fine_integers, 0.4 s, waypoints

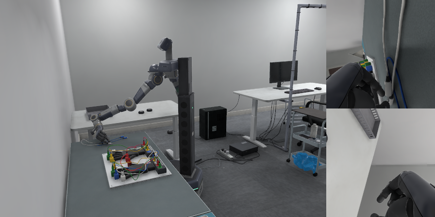R 322 -446 1075, 20 -61 -77, 95 31 0, 12, tips 15 28 124, 15 65 126, 6 44 74, -10 40 67, -21 39 60. L 322 623 784, -83 -4 -56, 7 -100 -2, 2, tips 15 -34 123, 16 -59 124, 6 -43 73, -10 -40 65, -21 -39 59. Base. Camera -679 2016 1451, 35 -90 -25, -93 -35 -4
32183,-44595,107474,14811,20405,-5338,1179,1504,2778,12427,1543,6498,12565,619,4416,7446,-1010,4008,6657,-2124,3876,5953,32169,62274,78435,27602,1027,-14649,166,1540,-3447,12315,1584,-5914,12411,600,-4313,7295,-1006,-3995,6518,-2106,-3918,5899,0,0,0

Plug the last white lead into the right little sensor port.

32216,-44609,107462,14806,20391,-5339,1172,1497,2795,12425,1447,6542,12486,615,4403,7424,-1012,4012,6634,-2099,3873,5955,31960,62237,76698,27597,1116,-14748,902,1452,-2956,12415,1486,-6399,12511,600,-4326,7471,-981,-3995,6614,-2109,-3918,5993,-7,4,-1
